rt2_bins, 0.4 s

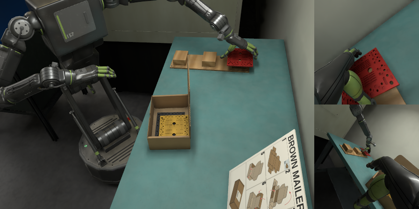R 335 -48 1005, 10 47 -88, 17 86 48, 96, tips 15 -12 123, 21 101 126, 4 106 125, -12 106 121, -28 104 102. L 550 604 893, 7 -2 -100, -78 -62 -4, 96, tips 15 36 106, 21 -129 107, 4 -130 108, -12 -131 105, -30 -124 85. Base. Camera 1219 -333 1690, -61 38 -69, 61 78 -11

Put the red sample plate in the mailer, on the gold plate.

0 128 128 128 128 128 128 0 128 128 128 128 128 128 128 128 128 128 128 128 128 128 128 128 128 119 128 128 128 0 128 128 128 128 128 128 128 128 128 128 128 128 128 128 128 128 128 128
